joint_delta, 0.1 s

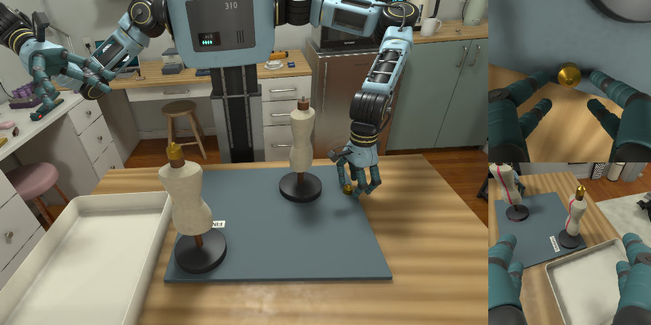R joints 25 48 8 108 -83 88 -134, 496 -255 1158, 40 75 -52, 91 -39 13, 112, tips 19 -66 131, 19 66 131, -19 66 131, -19 -66 131. L joints 65 66 -90 96 77 -69 51, 448 347 832, 0 0 -100, -95 -32 0, 43, tips 19 29 131, 19 -30 131, -19 -29 131, -19 30 131. Torso joints 734. Base. Camera 1032 118 1322, -82 -8 -56, -4 100 -9

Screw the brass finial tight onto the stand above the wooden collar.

L495497499497496506501499t500500500i500500500m500500500
